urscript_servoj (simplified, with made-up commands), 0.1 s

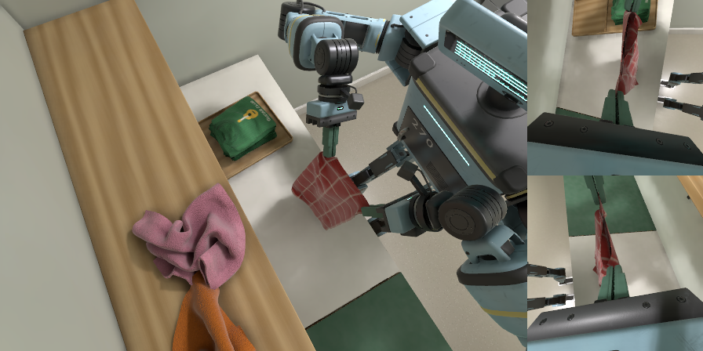R joints 100 47 -51 130 -86 75 -16, 402 -85 408, 26 65 -72, 94 0 34, 2. L joints 132 43 -81 127 -80 75 -6, 396 79 415, 31 -38 -87, -94 0 -33, 2. Torso joints 455. Base. Camera 670 116 1044, -15 -31 -94, -91 42 0
right: servoj([1.7402, 0.8282, -0.8906, 2.2617, -1.5013, 1.3131, -0.2746])
right: rq_move(251)
left: servoj([2.3113, 0.7517, -1.4131, 2.2099, -1.3928, 1.3109, -0.1049])
left: rq_move(250)
set_torso([0.455])
set_base([0.000, 0.000, 0.0000])

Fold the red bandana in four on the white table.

right: servoj([1.7373, 0.8341, -0.8839, 2.2866, -1.4624, 1.3235, -0.2311])
right: rq_move(255)
left: servoj([2.3085, 0.7566, -1.3994, 2.2264, -1.3411, 1.3226, -0.0838])
left: rq_move(251)
